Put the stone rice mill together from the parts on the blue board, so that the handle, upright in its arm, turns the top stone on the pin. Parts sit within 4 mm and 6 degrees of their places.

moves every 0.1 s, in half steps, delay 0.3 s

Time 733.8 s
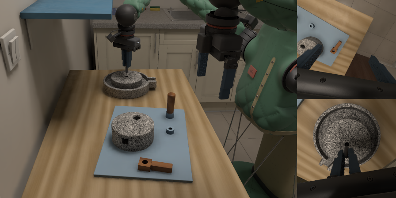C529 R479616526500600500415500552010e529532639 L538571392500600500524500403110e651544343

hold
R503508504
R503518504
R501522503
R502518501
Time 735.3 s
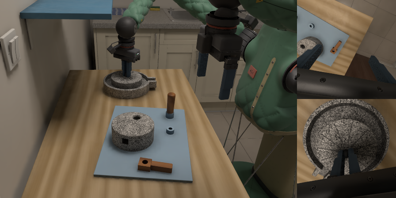C529 R479628526500600501415499552010e525539639 L537571392500600500524500403110e651544343

hold
hold
hold
hold
hold
R503490504
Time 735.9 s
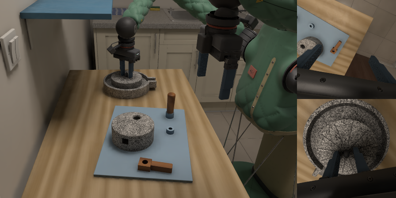C529 R479628526500600501415499552031e525539639 L537571392500600500524500403110e651544343

R503474504
R502464496500502500500
R502464487498506499500
R506470462497514501540e491482460
R507480429496526503540e484474431
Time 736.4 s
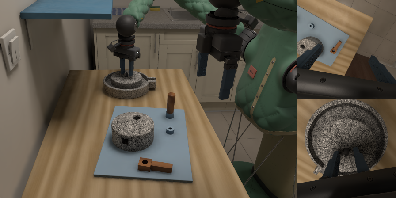C529 R479625526500600501415499552031e526538640 L537571392500600500524500403110e651544343

R511486400495538504540e477470405
R512484380495546506540e477466387
R512480371494550508533e483462376
R513478370494550508500e490462371
R514474372493548510500e497464366
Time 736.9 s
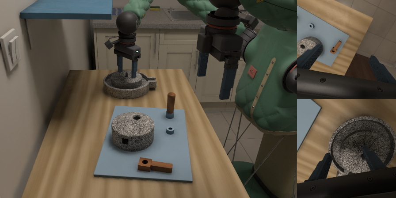C529 R480619509498600498429500570081e524532628 L537571391500600500524500403110e651544343

R514472372493548510500e506464361
R511476373495550509500
R511484373497550510500
R512490371497550510500
R511494378497548510500e525494346
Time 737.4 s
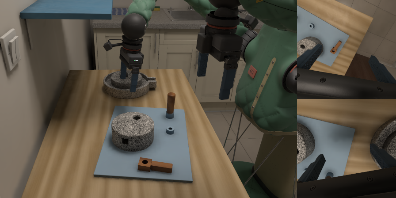C529 R483614474489599496466500594104e524520595 L538571392500600500524500403110e651544343

R511498378499548511500e531502338
R513500383499548511500e534512342
R513506396500542509500
R509510421501532507500e512536394
R504514457500518504500e489544438
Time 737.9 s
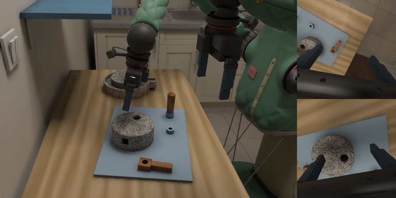C529 R485613441480598503511499599104e532514557 L538571391500600500524500403110e651543344

R501514485e475542474
R500510500e477534488
R503506504
R504502502500500500500
hold
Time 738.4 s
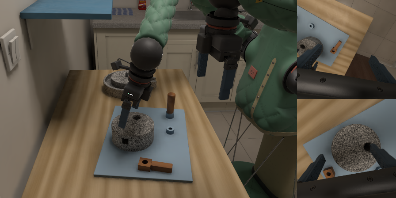C529 R486616426477597508530500595104e534519537 L537571392500600500524500403110e651543344

hold
hold
hold
hold
R504514505
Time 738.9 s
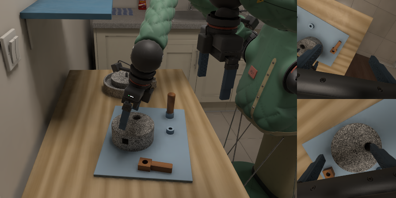C529 R487617425477597508530499595104e533520537 L538571391500600500524500403110e651543344

R508530506
R509534505
R505524503
R508516502498500499500
R509510500496500494500
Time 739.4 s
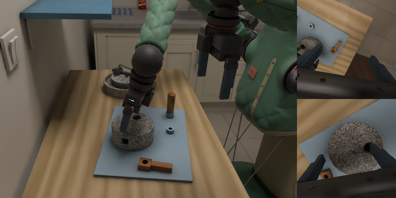C529 R487622426477597508530499595104e533521536 L538571392500600500524500403110e651543344

R508504502494500486500
R504504502492500476500
R503506504491500473500
R501508503492500476500
R501510503495500484500
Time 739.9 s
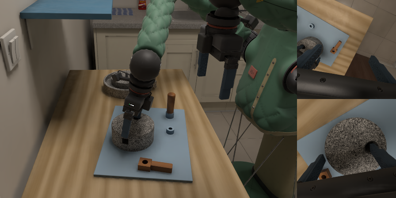C529 R489625426484599505530500595104e530524538 L538571392500600500524500403110e651543344

R501510503497500492500
R501506503
R501500503498500499500
hold
hold
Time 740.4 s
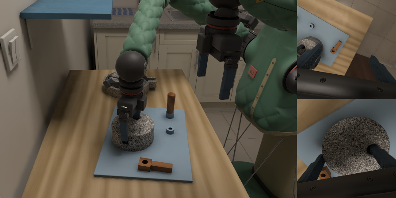C529 R488629426500600501530499595104e521533542 L538571391500600500524500403110e651543344

R501508503
R501520503500502500460
R501518503500500500460
R502506501500500500460
R501502503500500500460
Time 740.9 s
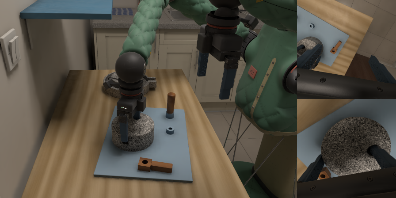C529 R488630426500600500530500595104e521534543 L538571392500600500524500403110e651543344

R501502503500500500460
R501502503500500500460
hold
L501496503
hold
R501500503
R502496501
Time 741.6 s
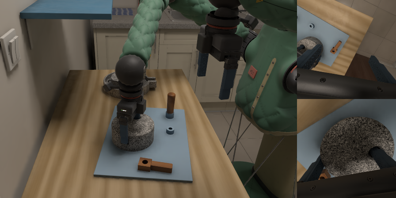C529 R488632426500600500530500595100e520535542 L537571392500600500524500403110e651543344

R501488503
R503478504
R502464505500500500500
R504450509500494500500
R508436520501484498500
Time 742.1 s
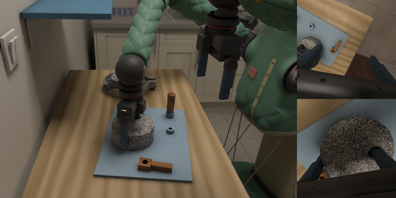C529 R488632426500600500530500595100e520535543 L537571391500600500524500403110e651543344

R512436533503472499500
R512440547501460498500
R514442557502450496500
R515444566503442495500e482506552
R517446572503436495500e483506554
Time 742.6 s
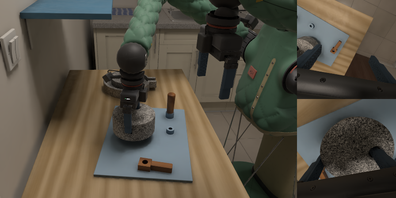C529 R490623430500600499515501599100e520531549 L538571392500600500524500403110e651543344

R516450574503434495500
R515456575505432496500
R514462574504432497500
R514470574505432498500
R512476578505430498500e487518547
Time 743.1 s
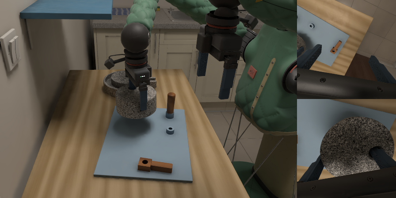C529 R494613448505600501459501591100e517531568 L537571392500600500524500403110e651543344

R510480577506432496500e490518546
R508482576505434498500
R505484577506432501500
R504484576506432501500
R504484576506432501500e495516549
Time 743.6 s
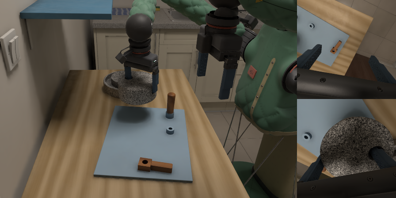C529 R496611468506600507412501548100e513535586 L537571392500600500524500403110e651543344

R501484577505432503500e500514552
R500482574505432503500e501516555
R500484574505432503500e502520557
R498484573504434505500e504518558
R496488574504434506500e506522564
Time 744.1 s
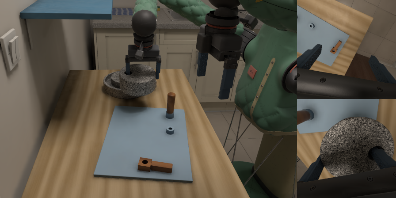C529 R497611488499599513401501486100e512540604 L537571392500600500524500403110e651543343

R495486572504434506500e508524567
R494488573504432506500e512528573
R493488571502434505500e515530575
R490488571502432505500e518532579
R491490570501434507500e521536581
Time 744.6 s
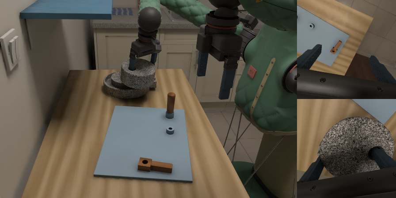C529 R496611507488598514429501429100e514546623 L537571392500600500524500403110e651544343

R490490567499436506500e526534581
R491490561497440505500
R492486550497452505500
R495486540497462505500
R499486524498476504500
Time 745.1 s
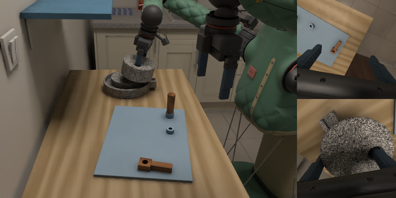C529 R493613525479598505483502401100e520554645 L537571392500600500524500403110e651544343

R502486514496486503500
hold
hold
R502482501
R502482501497500501500
